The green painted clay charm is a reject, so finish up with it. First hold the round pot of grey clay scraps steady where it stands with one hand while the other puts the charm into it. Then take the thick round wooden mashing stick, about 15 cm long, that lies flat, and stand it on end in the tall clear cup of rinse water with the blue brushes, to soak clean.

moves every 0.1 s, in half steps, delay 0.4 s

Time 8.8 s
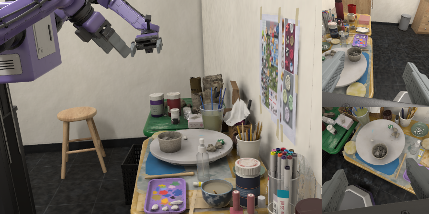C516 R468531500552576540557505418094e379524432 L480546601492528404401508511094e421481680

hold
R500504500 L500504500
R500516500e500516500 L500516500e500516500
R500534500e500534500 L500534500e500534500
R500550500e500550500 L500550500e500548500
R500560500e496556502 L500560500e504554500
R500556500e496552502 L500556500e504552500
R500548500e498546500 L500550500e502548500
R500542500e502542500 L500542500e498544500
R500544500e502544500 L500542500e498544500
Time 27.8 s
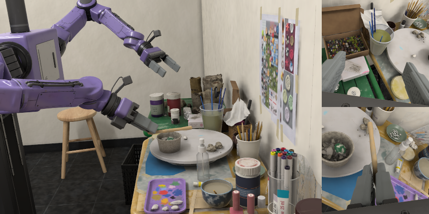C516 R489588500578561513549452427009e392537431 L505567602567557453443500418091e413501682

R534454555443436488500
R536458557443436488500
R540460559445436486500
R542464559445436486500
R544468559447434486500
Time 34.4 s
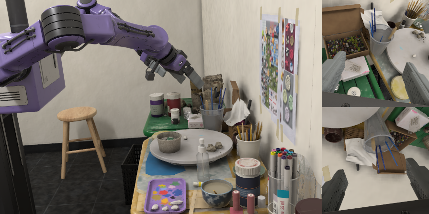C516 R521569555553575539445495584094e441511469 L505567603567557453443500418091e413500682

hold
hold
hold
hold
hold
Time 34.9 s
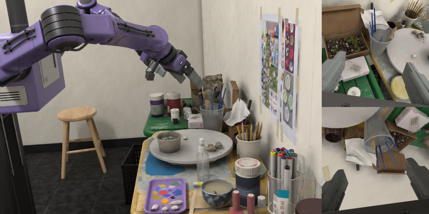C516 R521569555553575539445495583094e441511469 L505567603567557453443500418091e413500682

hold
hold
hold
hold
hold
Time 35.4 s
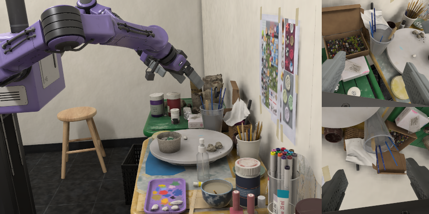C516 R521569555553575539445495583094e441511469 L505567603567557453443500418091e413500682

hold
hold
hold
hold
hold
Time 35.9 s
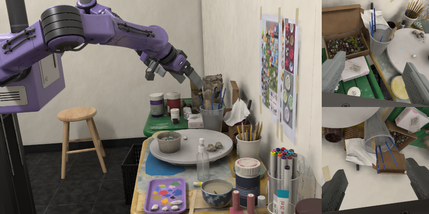C516 R521569555553575539445495583094e441511469 L505567603567557453443500418091e413500682

done
